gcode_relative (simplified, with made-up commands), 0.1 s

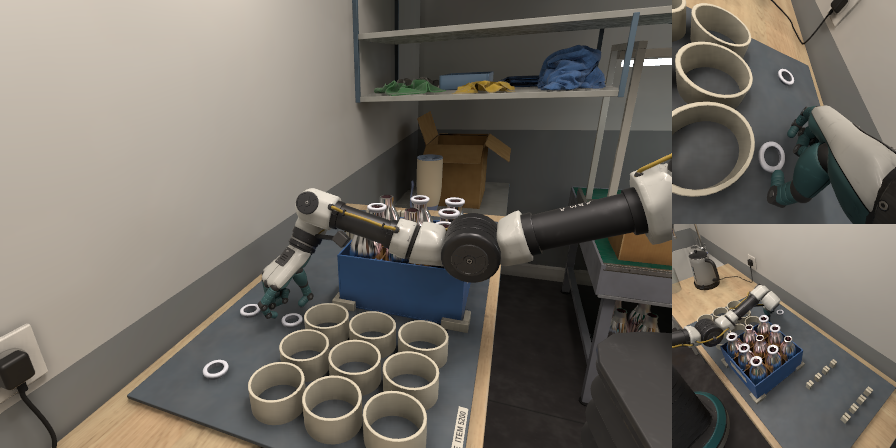R 674 -262 938, 0 0 -100, 67 75 0, 32, tips 16 15 109, 16 80 110, 7 43 74, -10 40 66, -21 40 59. Base. Camera 408 422 1409, 20 -91 -36, -98 -20 -5

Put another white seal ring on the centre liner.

G91 G1 X0.0 Y0.0 Z0.0 A0.0 B0.0 C0.0 S31.7
